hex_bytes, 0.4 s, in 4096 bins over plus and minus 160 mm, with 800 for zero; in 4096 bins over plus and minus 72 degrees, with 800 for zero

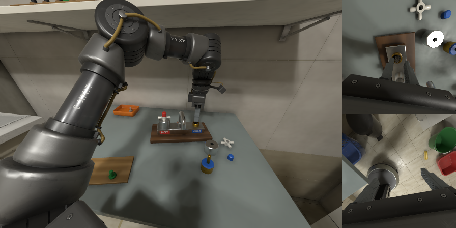R 502 249 17, 0 100 0, 86 0 -51, 110. L 119 270 446, 1 100 -1, -29 -1 -96, 26. Base. Head 31 29. Camera 367, 0 49 87, 100 0 0

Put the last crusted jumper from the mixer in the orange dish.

8008008008008008000007F27D181A80080081BC2D800800800800800
